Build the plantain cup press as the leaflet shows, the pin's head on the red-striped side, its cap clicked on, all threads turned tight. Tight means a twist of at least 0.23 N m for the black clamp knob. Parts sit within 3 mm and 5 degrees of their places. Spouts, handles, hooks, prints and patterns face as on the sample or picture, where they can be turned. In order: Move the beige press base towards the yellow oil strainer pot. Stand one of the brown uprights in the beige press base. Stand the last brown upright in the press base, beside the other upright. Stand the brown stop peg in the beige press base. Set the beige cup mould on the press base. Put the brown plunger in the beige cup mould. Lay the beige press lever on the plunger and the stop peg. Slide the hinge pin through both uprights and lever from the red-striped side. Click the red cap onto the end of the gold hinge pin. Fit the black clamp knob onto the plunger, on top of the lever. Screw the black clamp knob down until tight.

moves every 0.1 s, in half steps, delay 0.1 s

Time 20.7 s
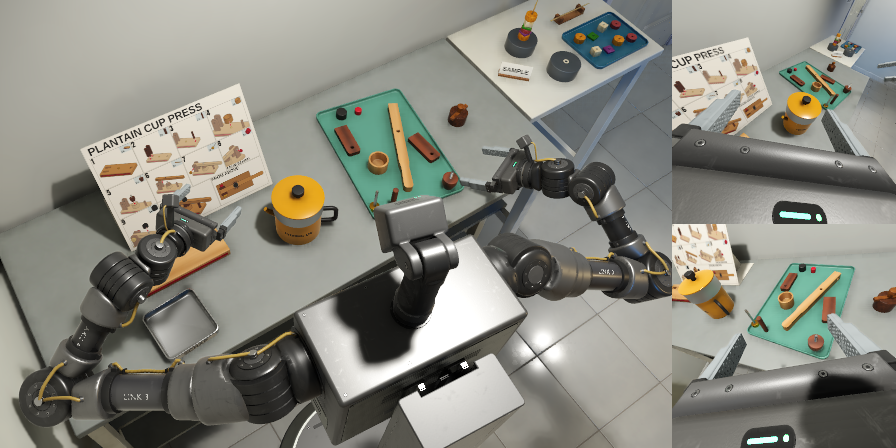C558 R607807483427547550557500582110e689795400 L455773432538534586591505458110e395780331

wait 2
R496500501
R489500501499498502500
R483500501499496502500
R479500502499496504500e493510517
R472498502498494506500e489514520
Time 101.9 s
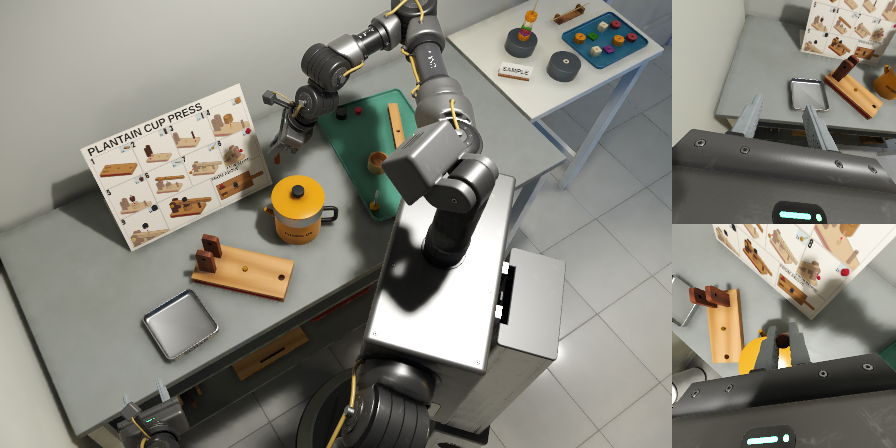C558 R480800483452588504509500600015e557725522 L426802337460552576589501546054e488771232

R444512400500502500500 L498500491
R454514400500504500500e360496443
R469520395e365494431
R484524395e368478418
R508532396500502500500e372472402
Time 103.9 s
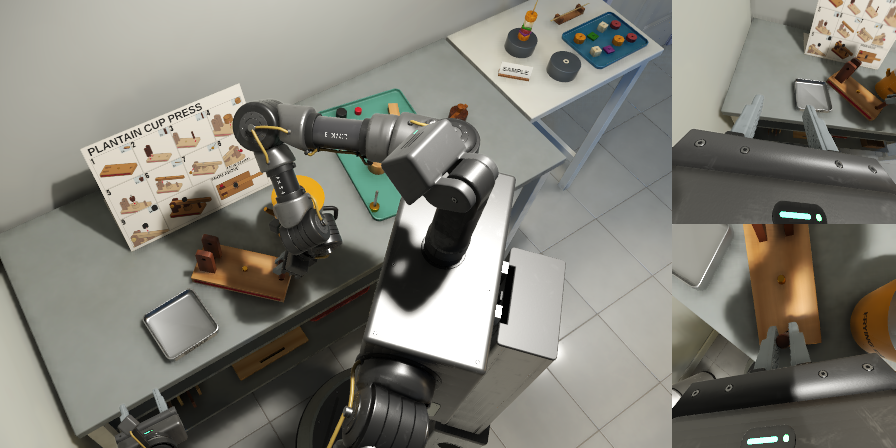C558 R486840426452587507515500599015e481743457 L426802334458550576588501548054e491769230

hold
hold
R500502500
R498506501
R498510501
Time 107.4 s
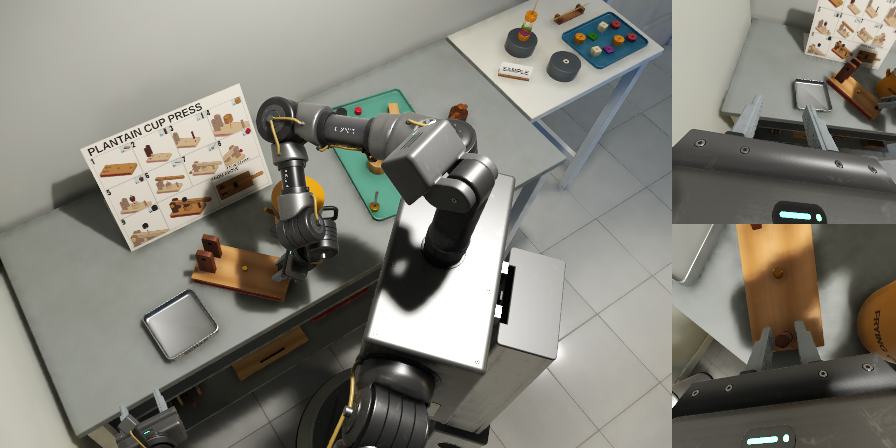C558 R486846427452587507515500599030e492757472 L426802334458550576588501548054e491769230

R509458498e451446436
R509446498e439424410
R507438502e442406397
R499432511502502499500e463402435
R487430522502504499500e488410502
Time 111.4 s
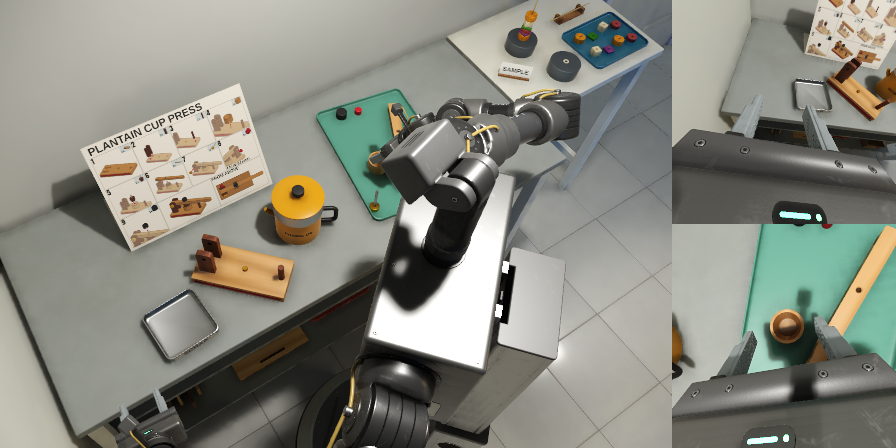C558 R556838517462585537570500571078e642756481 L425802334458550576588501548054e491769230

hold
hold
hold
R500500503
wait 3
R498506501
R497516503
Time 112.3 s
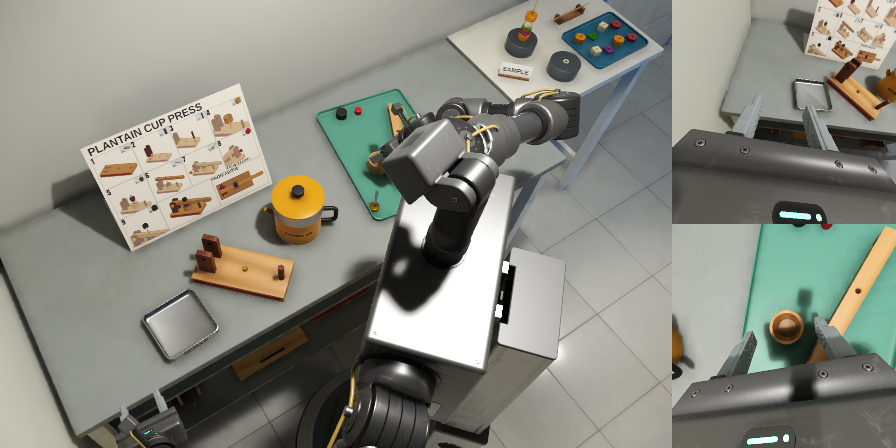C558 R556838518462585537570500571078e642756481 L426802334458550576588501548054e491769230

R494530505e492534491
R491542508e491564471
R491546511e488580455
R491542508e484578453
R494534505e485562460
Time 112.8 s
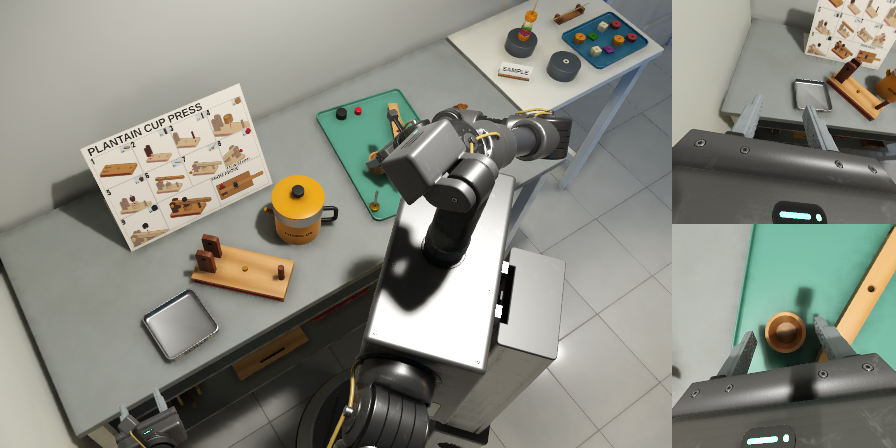C558 R554847520462585537570500571078e640768476 L425802334458550576588501548054e491769230

R495530504e487548469
R497522503e489530481
R498514501e492518488
R498506501
hold
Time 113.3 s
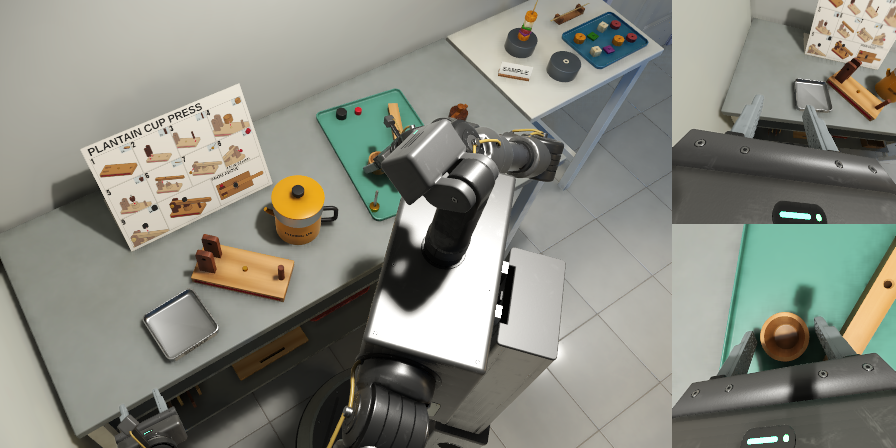C558 R553853520462585537570500571078e637779469 L425802334458550576588501548054e491769230

hold
R500498500500500500460
R500498500500500500460
R500500500500500500460
R500500500500500500460
R500500500500500500460
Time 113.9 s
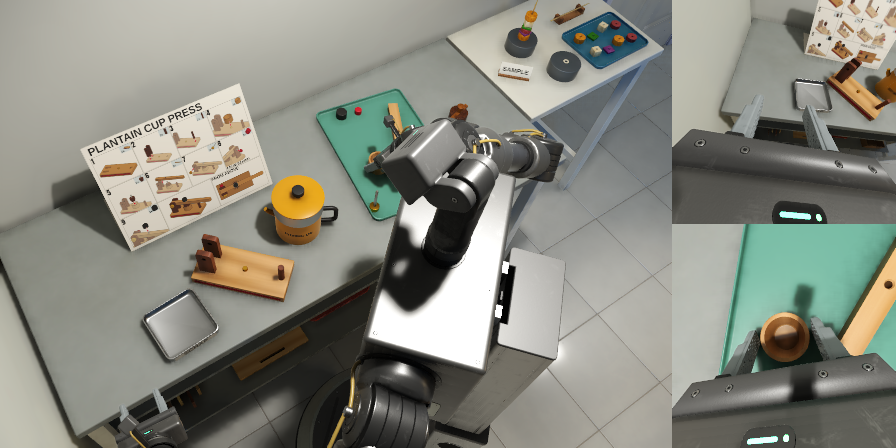C558 R552853520462585537570500571062e636779469 L425802334458550576588501548054e491769230

R500500500500500500490
R500500500500500500490
R500498500500500500490
R500496500
R500488500
R500480500
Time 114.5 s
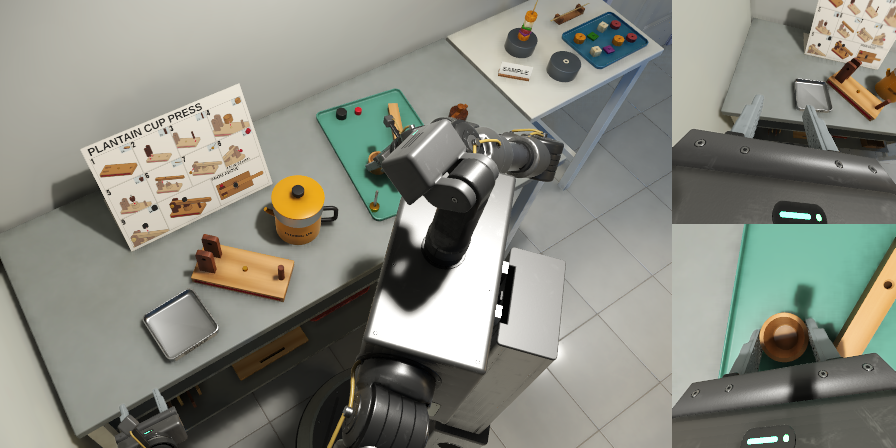C558 R552852520462585537570500571057e636779469 L426802334458550576588501548054e491769230

R500474500e510470521
R500470500e512458532
R500474500e508464528
R500482500e504478515
hold
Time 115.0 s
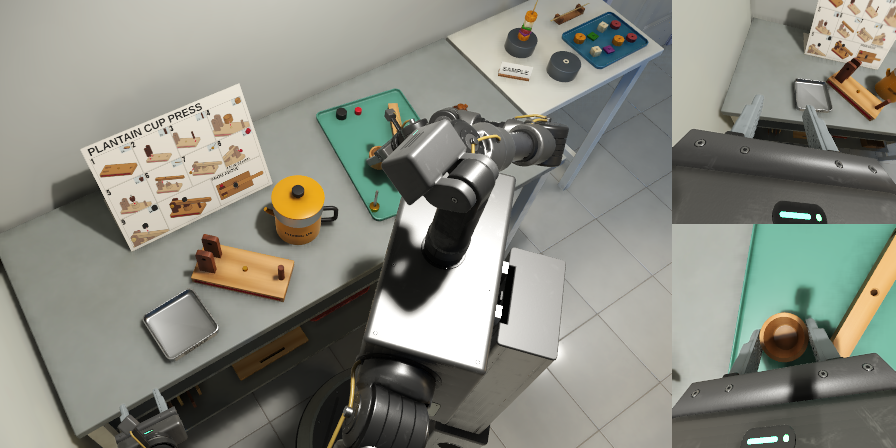C558 R552846520462585537570500571057e638772474 L426802334458550576588501548054e491769230

hold
hold
R500492500
R499484498
R496468495
R494452492
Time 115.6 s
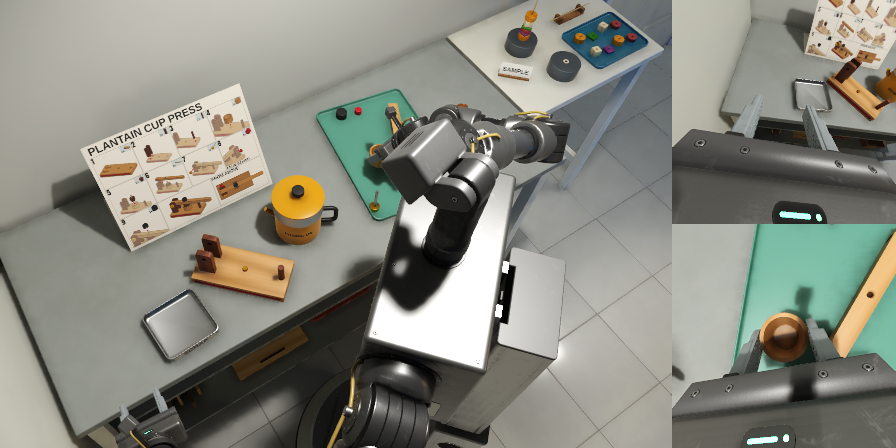C558 R552844520462585537570500571057e639770475 L426802334458550576588501548054e491769230

R485432492500498500500
R478420490e491438555
R465412493500496500500e476428570
R450412500499494498500e458426586
R434420509499492498500
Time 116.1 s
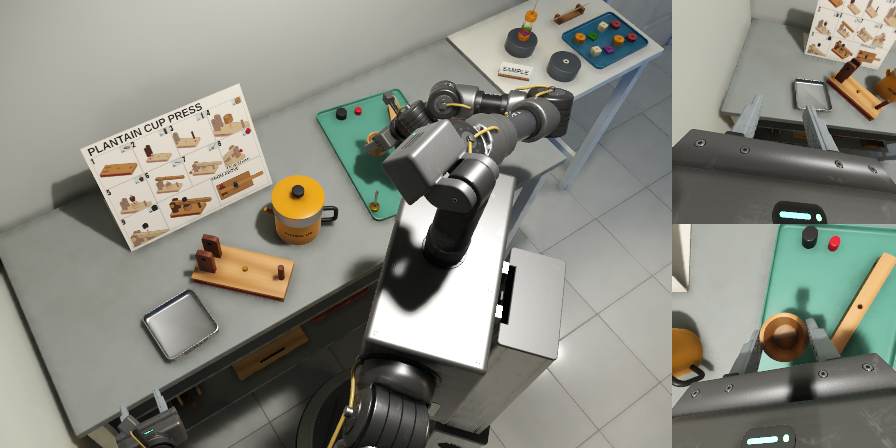C558 R548826518461584537569500572057e637756487 L426802334458550576588501548054e491769230

R422430516499490498500
R412442514499490498500
R406450509500490500500
R398460495500490500500
R399466480500490500500
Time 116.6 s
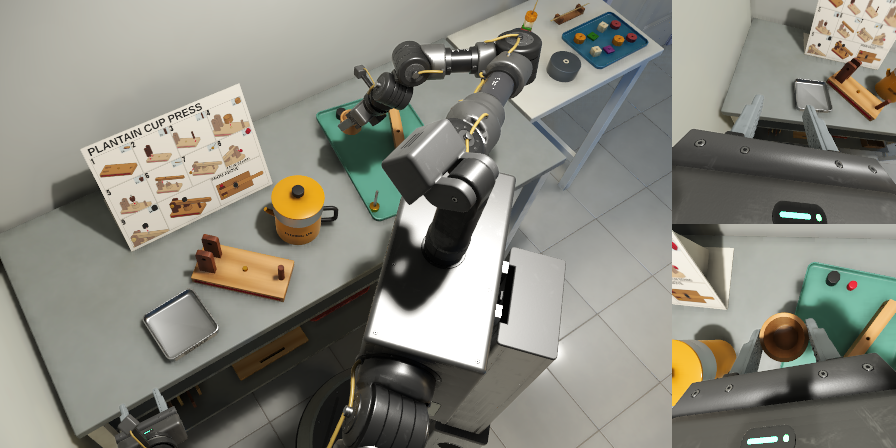C558 R528809521459585533563500578057e616739509 L426802334458550576588501548054e491769230

R401474466502490499500
R401478455500490500500
R404484445500490500500
R408488439500492500500
R412490430500492500500
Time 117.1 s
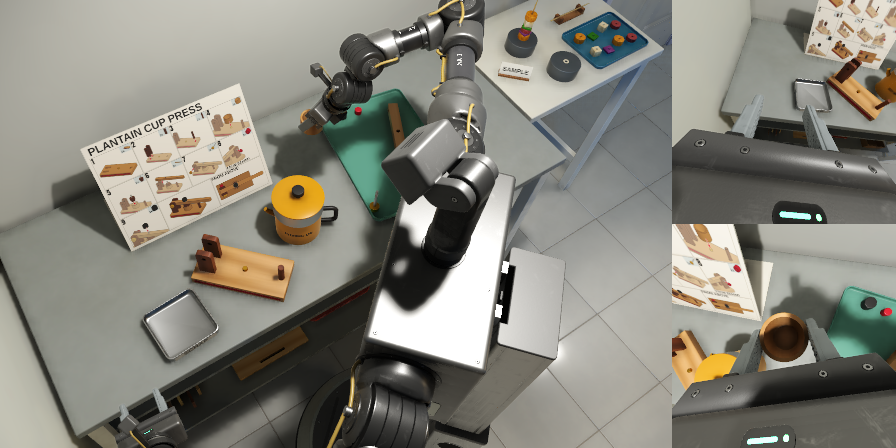C558 R502803512457585529556500583057e583725522 L425802334458550576588501548054e491769230

R417494427500492500500
R421496420500490500500
R427500415498490501500e363470472
R435502408498490501500
R441504406500490500500
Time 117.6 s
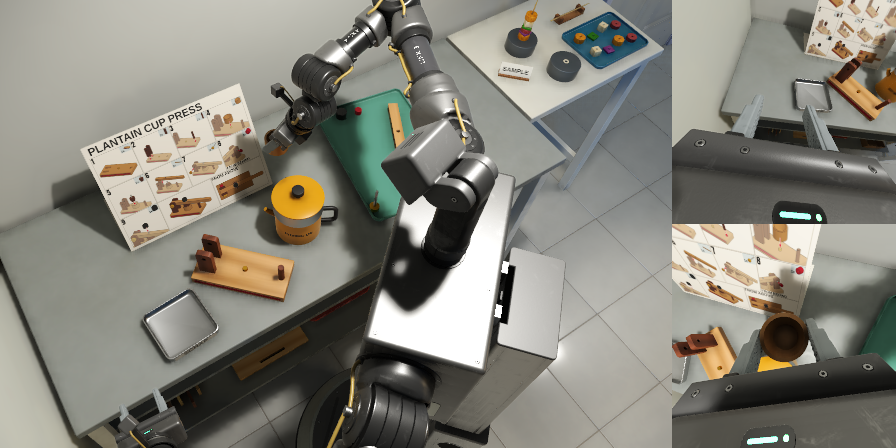C558 R481802493455585526549500587057e547717519 L425802334458550576588501548054e491769230

R450510404500490500500
R457514400500492500500
R466518395500490500500e377498421
R477524396500490500500e388500414
R490534398498490501500e394508406
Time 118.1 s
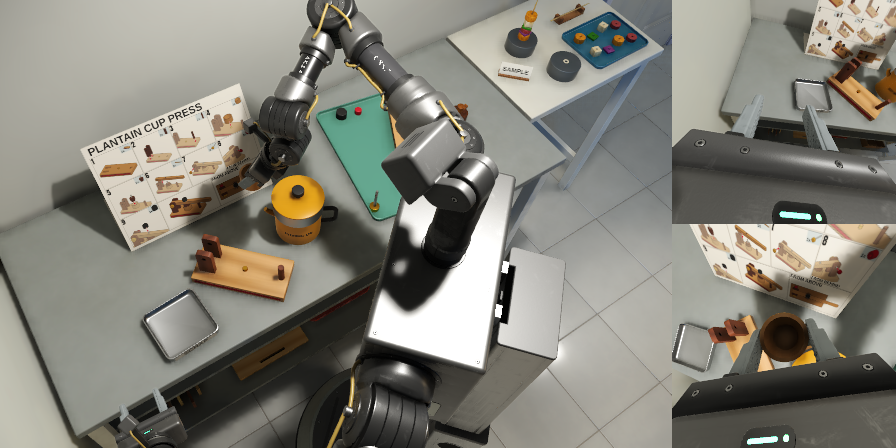C558 R468805467452585522542500591057e513714503 L425802334458550576588501548054e491769230

R502544404500490500500e403522401
R509554411500488500500e415540407
R509566418500488500500
R500578432500490503500
R492586444
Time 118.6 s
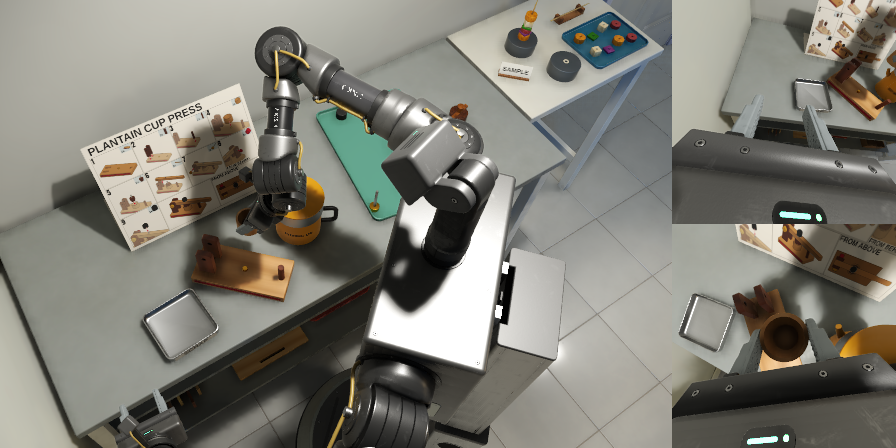C558 R467817443450585517533500594057e490722479 L425802334458550576588501548054e491769230

R486586462500496500500
R484580475
R488570486
R494552492
R497534497
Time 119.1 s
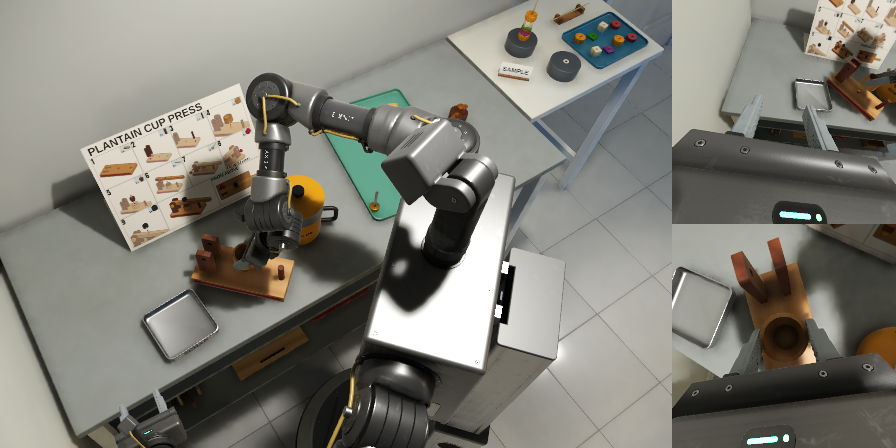C558 R464838433449585516530500595057e487742472 L425802334458550576588501548054e491769230

R499520498
R500508500
hold
hold
hold
R500500500
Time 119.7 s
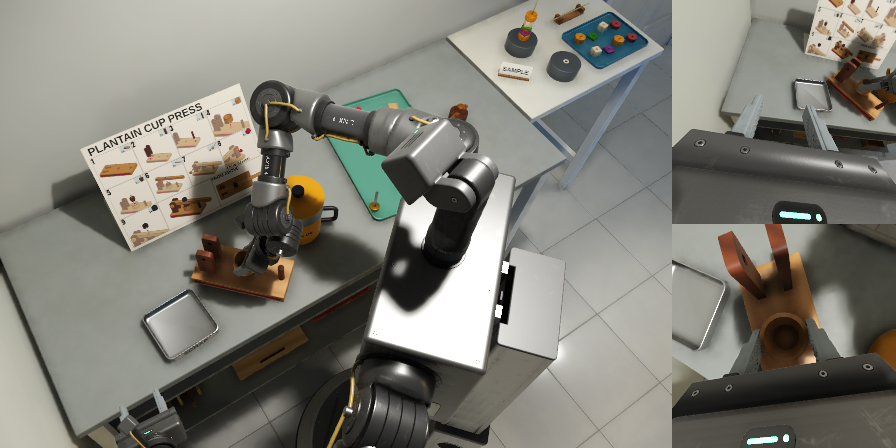C558 R464844432449585516530500596057e489747472 L425802334458550576588501548054e491769230

R499502498
R497506500501500502500e506516508
R497508500e510522512
R498510501e512522514
R500508500e511520509
R502510499
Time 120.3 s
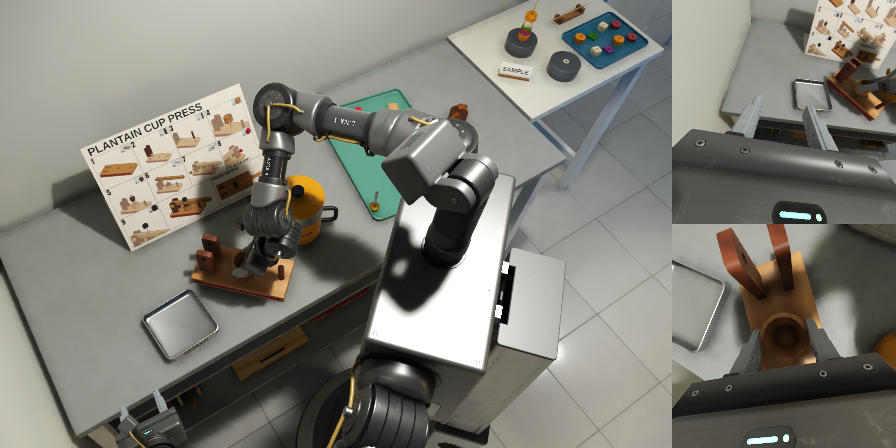C558 R463845432449584516530500596057e491750474 L425802334458550576588501548054e491769230

R500508500
R500510500
R501510502
R500508500
R500504500
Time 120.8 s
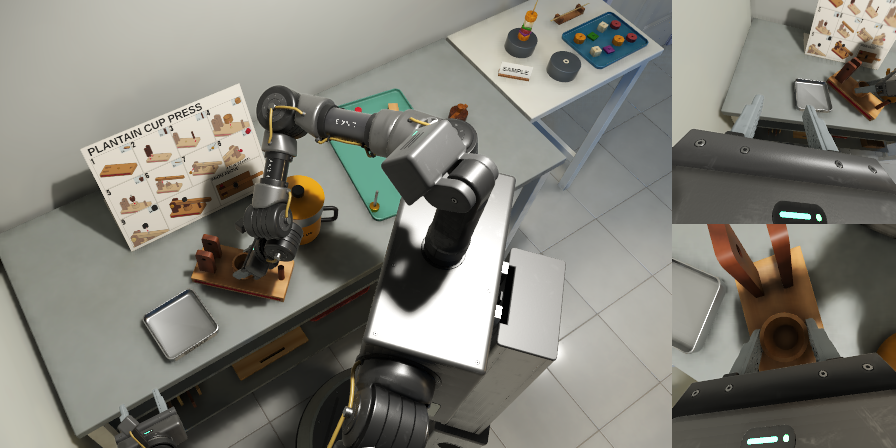C558 R463848432449584516530499595057e492753475 L425802334458550576588501548054e491769230

hold
hold
R500502500
R500500500500500500516
hold
hold
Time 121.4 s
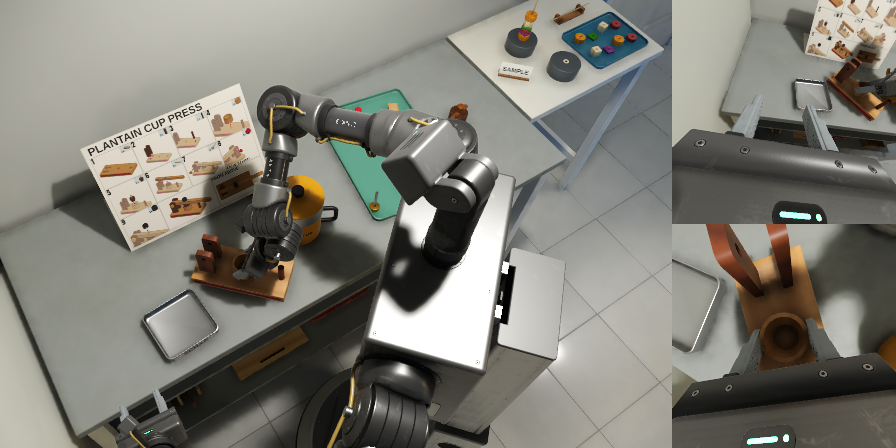C558 R463848432449584516530500596062e492753475 L425802334458550576588501548054e491769230

hold
hold
R503492500
R504484499
R506470498
R509460498
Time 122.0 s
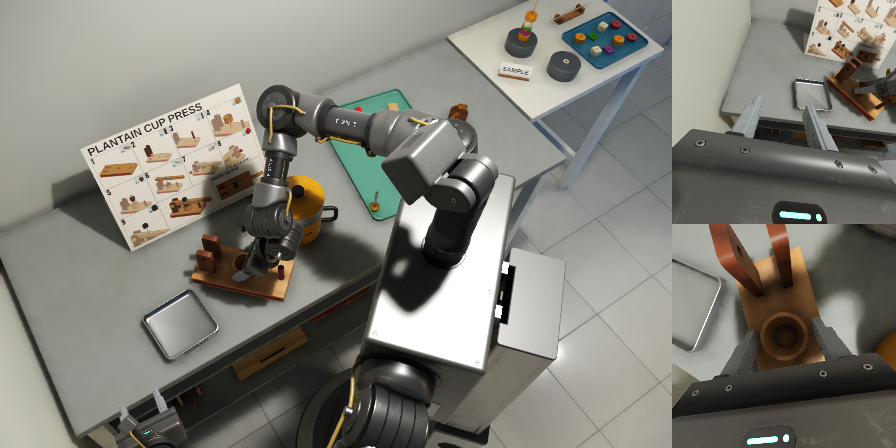C558 R464846432449584516530500596073e492752475 L425802334458550576588501548054e491769230

R514446501
R518434503e472438479
R525426511e460404468
R527420522e468390472
R518420540e498402513
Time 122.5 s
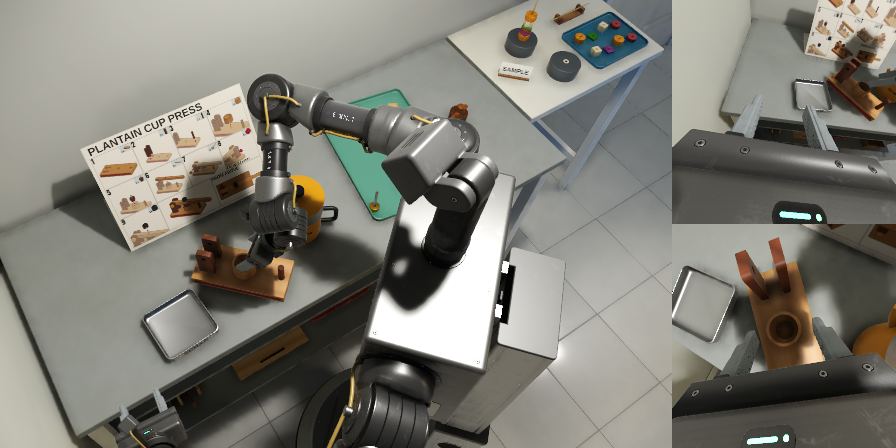C558 R468832433449584515529500596073e486739471 L425802334458550576588501548054e491769230

R505424556500500500491e529416559
R493436575e563438602
R483448588e588458622
R486460598
R499470603
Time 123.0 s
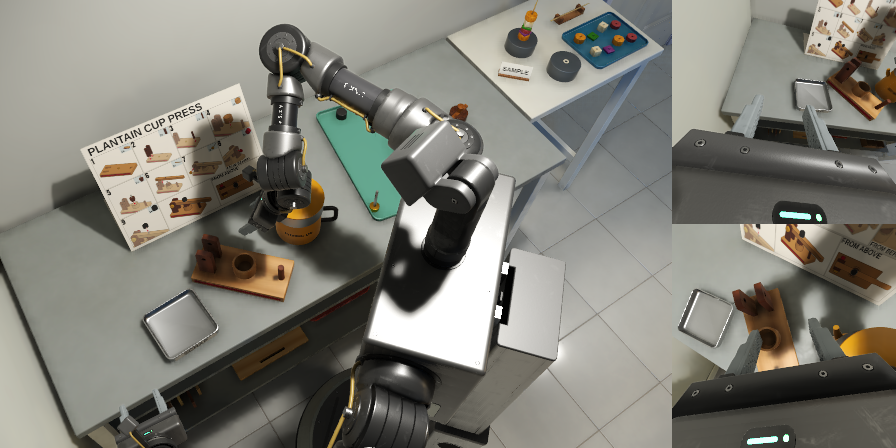C558 R468814448448584516529500596064e497720488 L425802334458550576588501548054e491769230

R517478604499504498500
R531482602499506498500
R546488600497510497500e629500571
R554490598495512497500e631500562
R563492593495516497500
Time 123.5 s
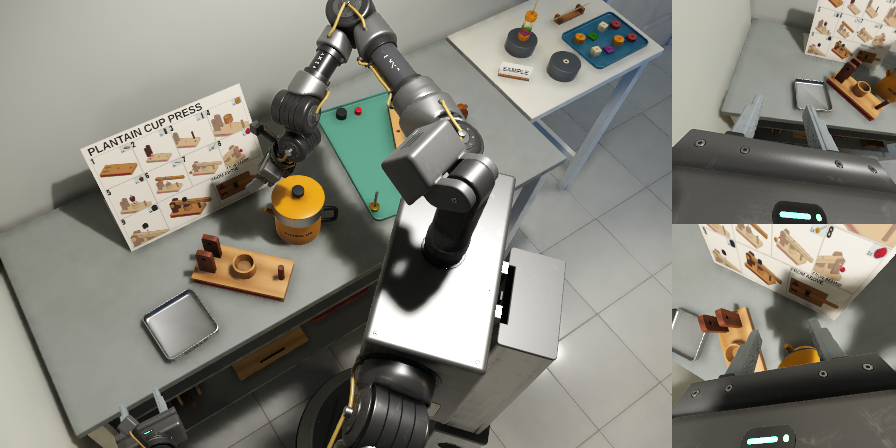C558 R473808474451585517533501594064e530719513 L426802334458550576588501548054e491769230

R571494589496518495500
R576496583496518495500
R580496579496518495500
R585498575495520494500
R588498570495522494500
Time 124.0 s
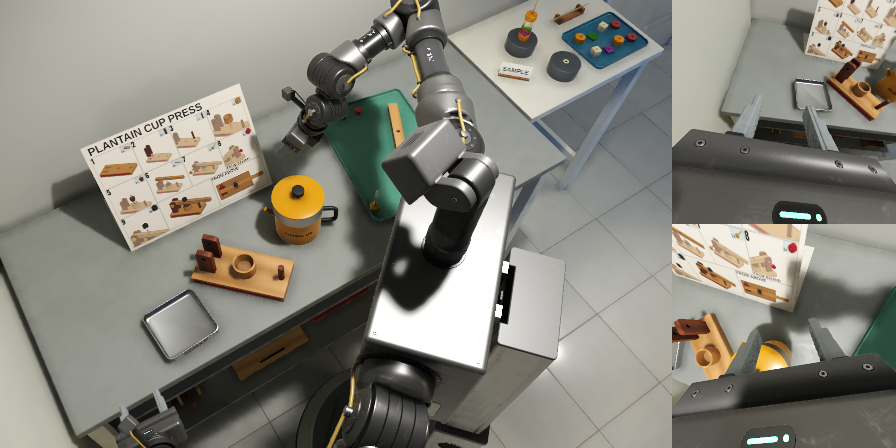C558 R492807497457588520547503588064e564722522 L425802334458550576588501548054e491769230

R593500566496522495500
R596500560496522495500
R599500555496522495500
R602500549498524494500e606540467
R606504544498526494500e601538461
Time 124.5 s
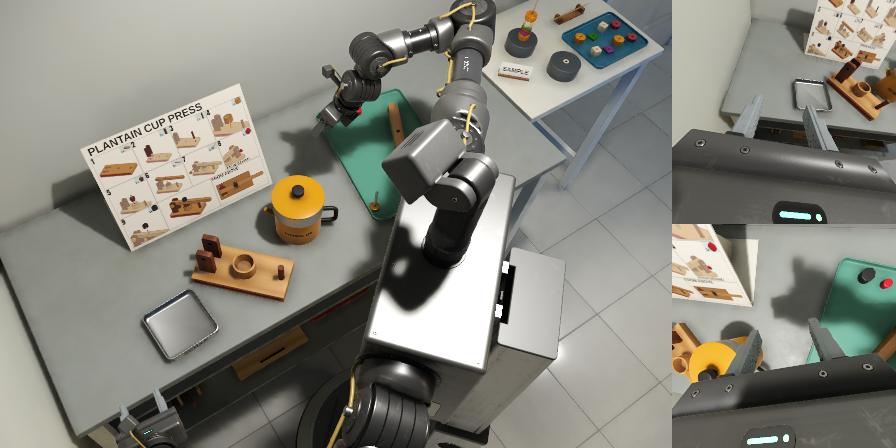C558 R516807514464591523563505577064e596729519 L426802334458550576588501548054e491769230

R606504538498528494500e593516461
R611504535498528494500e586490456
R612504530498530494500e582478454
R612506523499532496500e576474451
R611508519500534494500e568472453
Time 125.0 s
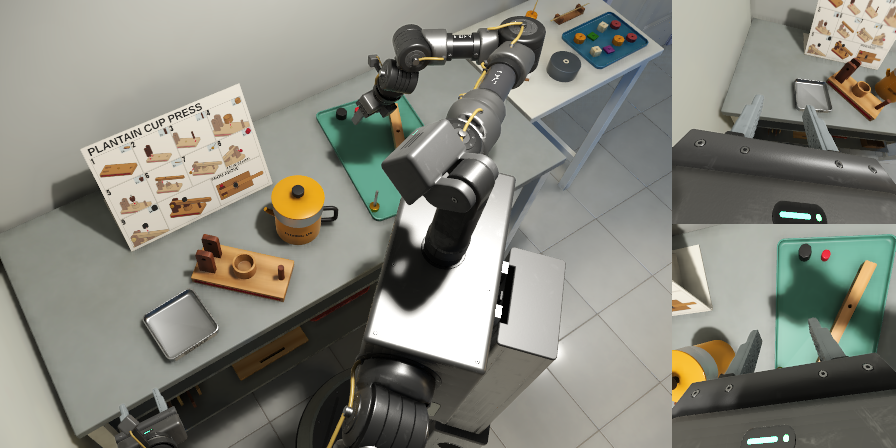C558 R544807524475593528580503559064e620732508 L425802334458550576588501548054e491769230

R608508513500536494500e565482453
R604508508502538496500e559492449
R599512500502538496500
R593512489505538496500
R584516478505538496500
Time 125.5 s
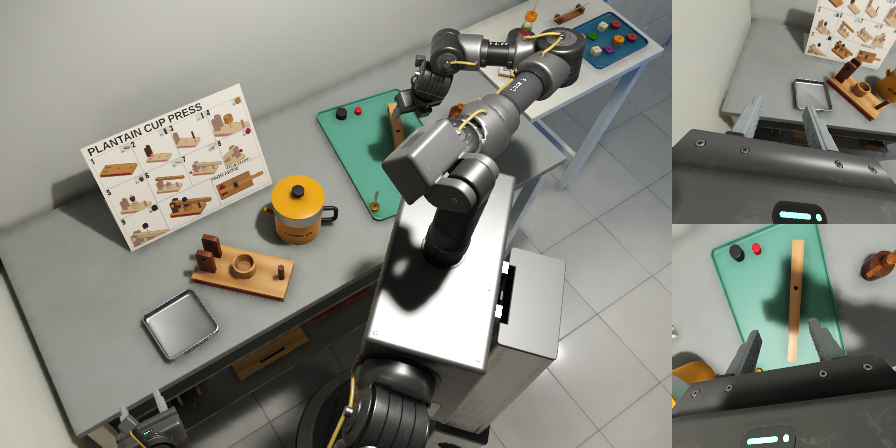C558 R571810526489593535595500531064e637728495 L426802334458550576588501548054e491769230

R575516471506538498500e531498466
R565518463506538498500e520500475
R558520454509538498500e514508483
R550524447509538498500e502508499
R541528447510536499500
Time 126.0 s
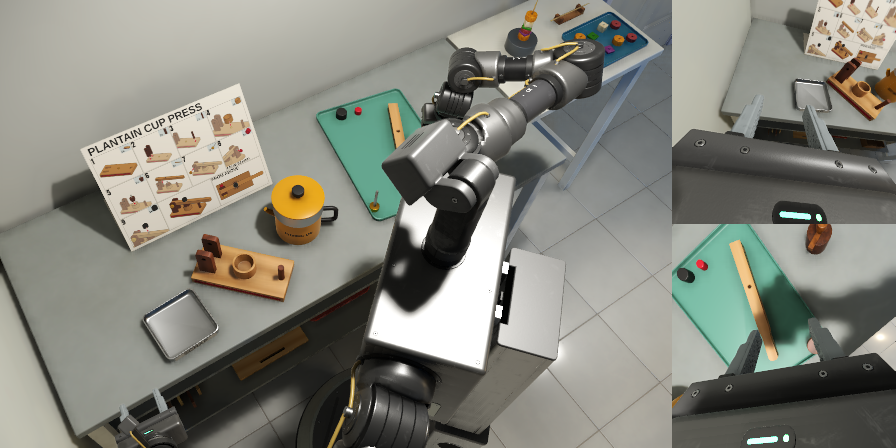C558 R591814518504591541600497496064e644727486 L425802334458550576588501548054e491769230

R537534445510536499500
R531540447510534499500
R528550455510530499500
R524554466507524499500
R519546479504516499500
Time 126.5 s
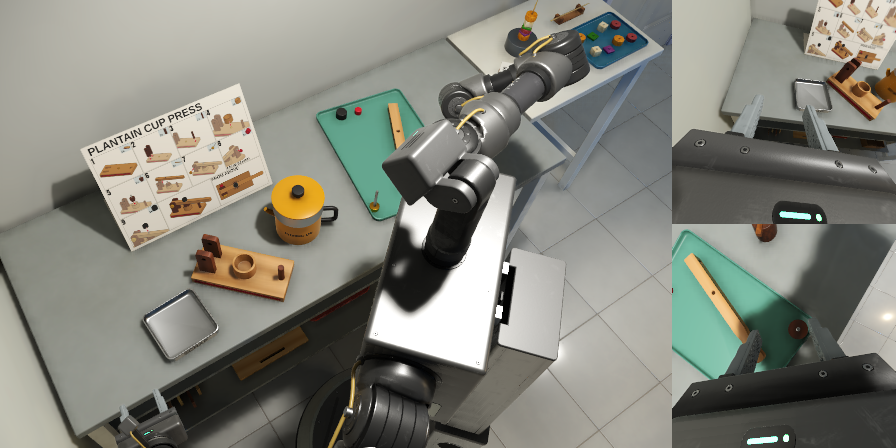C558 R600824504518587547594499466064e635729496 L426802334458550576588501548054e491769230

R515532493503508500500e526544472
R513528497e583592403
R508526491e579600396
R504522492e541560431
Re517520467
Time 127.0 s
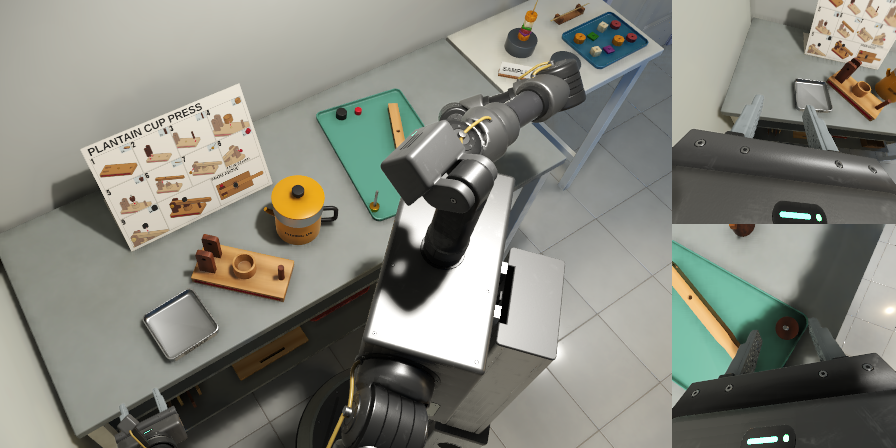C558 R604833501521586547591500459064e641745487 L426802334458550576588501548054e490770230

hold
hold
hold
hold
R502500499
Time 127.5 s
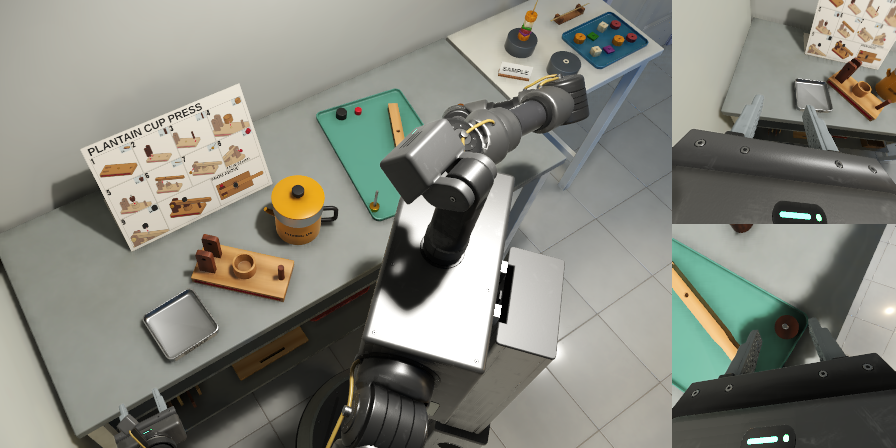C558 R603835501521585547591500459064e643747483 L425802334458550576588501548054e491769230

hold
R500508503
R501514504e516518466
R502528506e530534433
R503540510e536550401
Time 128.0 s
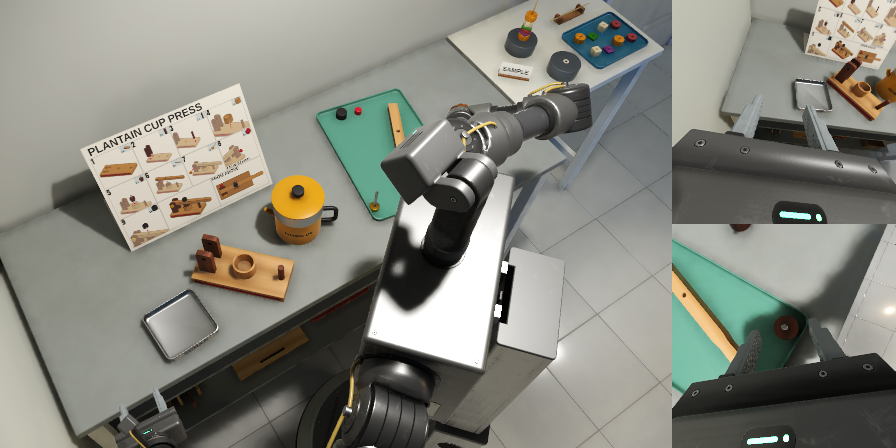C558 R603836502521586547591500459064e646750479 L425802334458550576588501548054e491769230

R503544510e533550396
R503542510e519530429
R501526510500500500500
R499512508
hold
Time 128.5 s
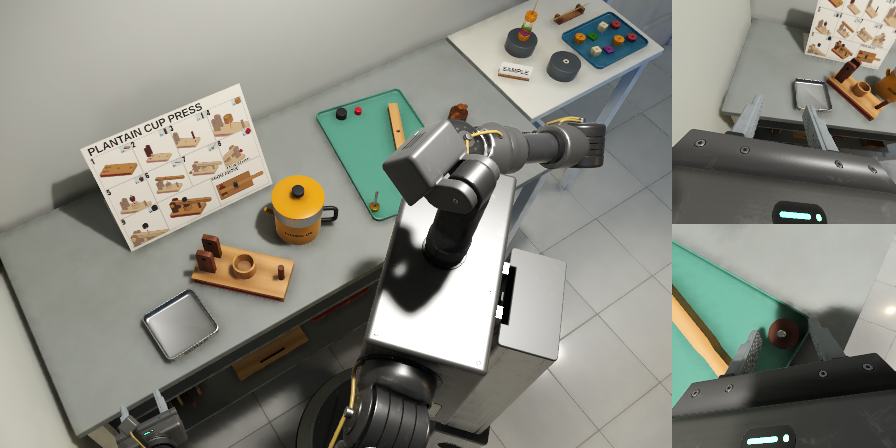C558 R605846504522586547591499459064e652759462 L426802334458550576588501548054e491769230

R500502500
hold
hold
hold
R498504501497502503500
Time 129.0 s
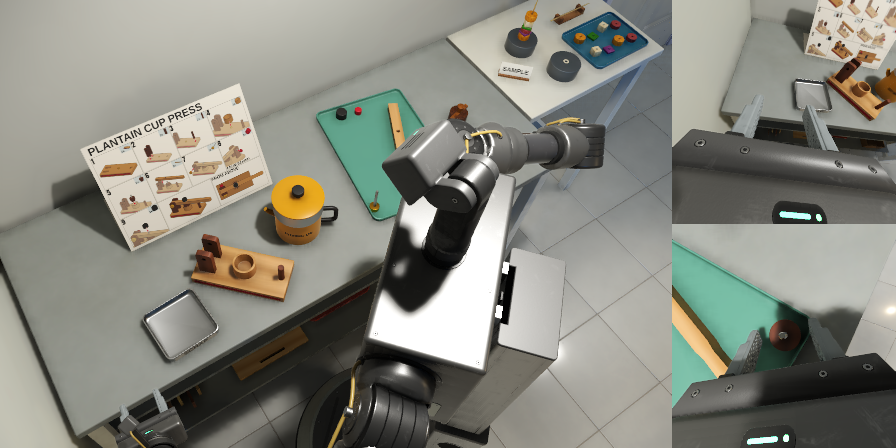C558 R605847505522586547591500459064e652759462 L426802334458550576588501548054e491769230

R498508501495504504500e489490528
R500512503491508505500e485486547
R503516503487510506500
R503512503488508505500
R501508502493506504500
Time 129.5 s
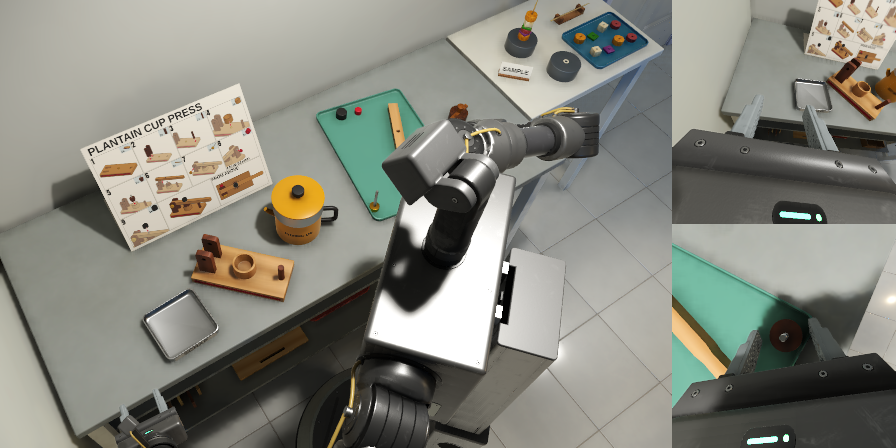C558 R604849505520589541589500454064e650757468 L426802334458550576588501548054e491769230

R502504499
R502502499
hold
R500500500500500500460
R500500500500500500460
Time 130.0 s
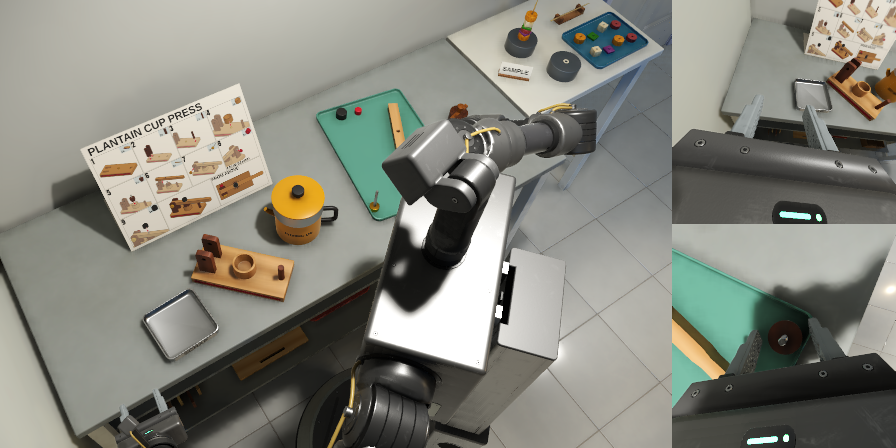C558 R605850505520591537588500452064e649757470 L426802334458550576588501548054e491769230

R500500500500500500460
R500500500500500500460
R500500500500500500490
R500500500500500500490
R500500500500500500490
R500498500
R500496500
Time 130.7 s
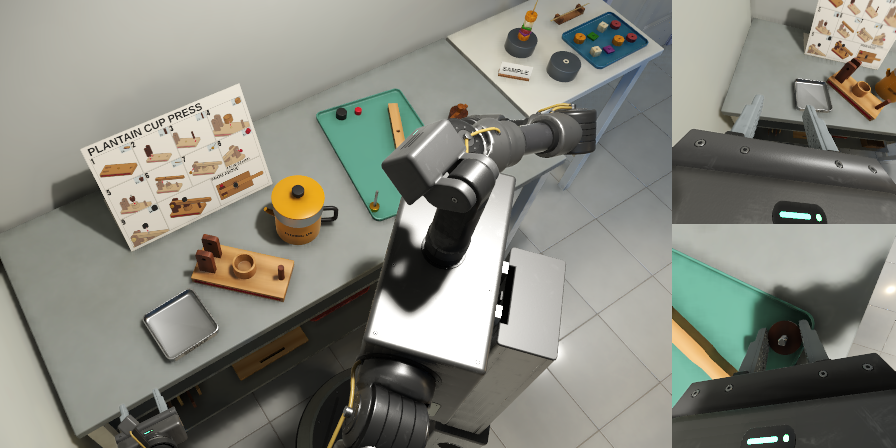C558 R605850505520591537588500452041e649757470 L425802334458550576588501548054e491769230

R500490500
R500482500
R500472500
R500470500
R500476500
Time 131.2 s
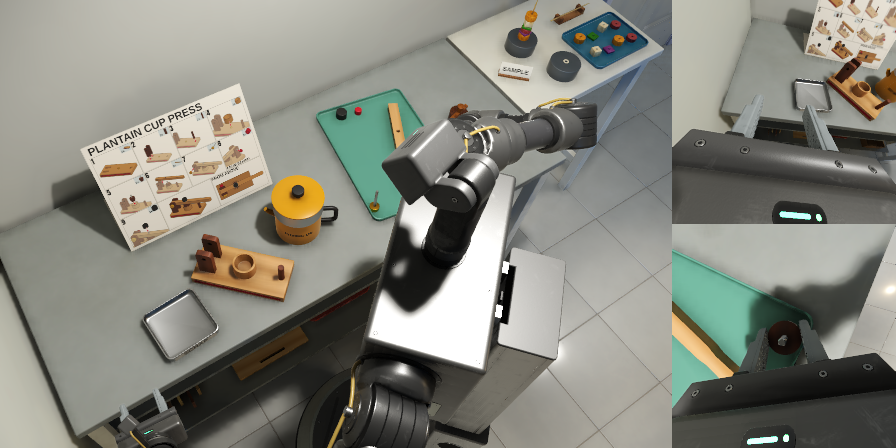C558 R605847505520591537588501452041e649753473 L426802334458550576588501548054e491769230

R500482500
R500490500
hold
hold
hold
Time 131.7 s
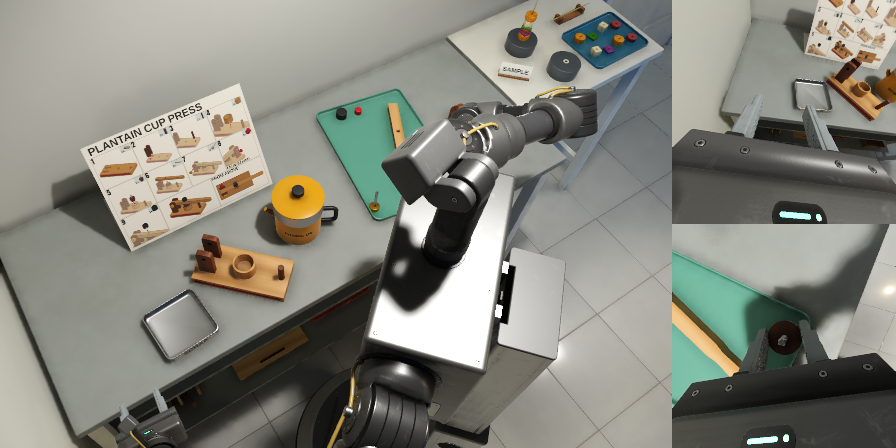C558 R605843505520591537588500452041e648749476 L426802334458550576588501548054e491769230

R499494498
R497484500e495490512
R492468499497494500500e491474523
R484456500494490500500
R479446503493482498500
R474442506493476498500e482428547
